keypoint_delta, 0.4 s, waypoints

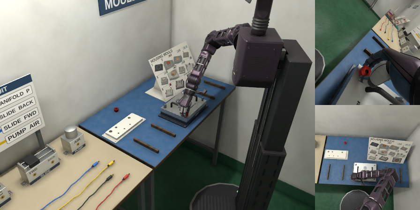R 164 995 1350, 1 100 0, -59 0 -80, 22, tips 14 22 104, 20 56 105, 5 57 105, -8 34 52, -17 33 47. Base. Camera 1070, 0 57 82, 100 0 0

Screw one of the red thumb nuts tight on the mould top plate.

R500499499493501486505501515t503537481i498483494m499480491r500500498l500501498 B500500500
